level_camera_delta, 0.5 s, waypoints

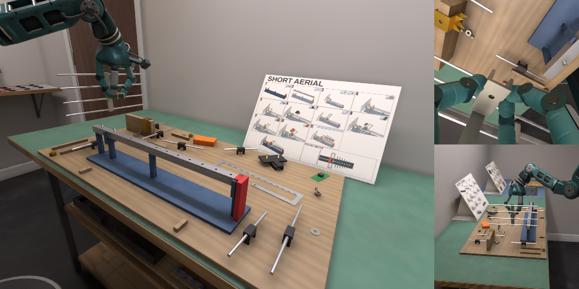R -317 120 667, -23 96 16, -57 0 -82, 14, tips 0 -33 152, 5 3 150, -5 3 151. Base. Camera 315, 2 38 93, 100 -5 0

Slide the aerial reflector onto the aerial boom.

R486534410501499502510t500527489i472484476m530483474 B500500500
